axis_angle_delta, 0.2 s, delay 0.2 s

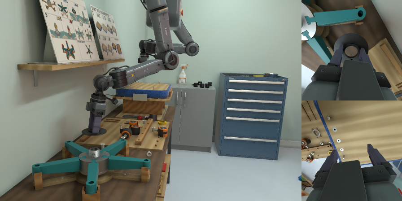R 170 -330 312, 0 0 -100, 0 -100 0, 94. L 260 449 130, 15 10 -98, 61 -79 1, 52. Base. Camera -146 1479 474, 14 -97 -19, -99 -15 3

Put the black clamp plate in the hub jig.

right position: 0.0 0.0 0.0
left position: -3.7 10.9 0.9; rotation: 0.01 0.01 1.00 23.0; gripper: 4.2
